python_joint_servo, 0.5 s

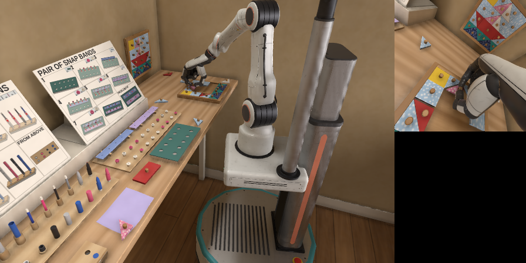R joints 66 5 117 36 49 -98, 386 -415 31, 5 -1 -100, 97 -24 5, 0, tips 24 51 154, 26 81 156, 9 62 99, -14 58 88, -30 57 79. Torso joints 390. Base. Camera 192 991 640, 10 -84 -54, -99 -12 0
arm.servo_j([1.150, 0.085, 2.046, 0.633, 0.853, -1.707])
arm.gripper.move(0.000)
arm.move_thumb(0.024, 0.051, 0.154)
arm.move_index(0.026, 0.081, 0.156)
arm.move_middle(0.009, 0.062, 0.099)
arm.move_ring(-0.014, 0.058, 0.088)
arm.move_little(-0.030, 0.057, 0.079)
torso.move(0.390)
base.move(0.000, 0.000, 0.000)

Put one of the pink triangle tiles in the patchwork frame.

arm.servo_j([1.142, 0.093, 2.066, 0.668, 0.813, -1.707])
arm.move_index(0.026, 0.080, 0.157)
arm.move_little(-0.030, 0.056, 0.080)
